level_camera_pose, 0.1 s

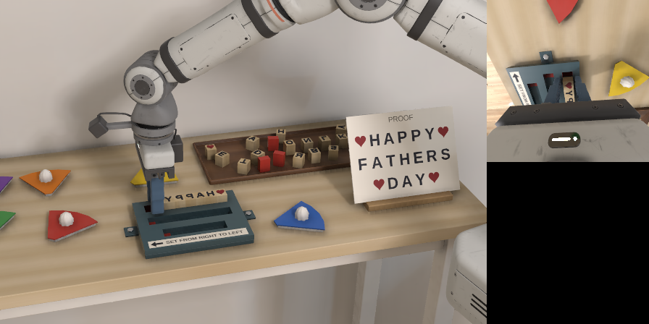R -138 711 1104, -2 100 0, -26 -1 97, 28. Base. Camera 743, 1 50 87, 100 -1 0
R465678526498600500474499597028 B500500500

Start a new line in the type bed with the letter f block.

R466674526
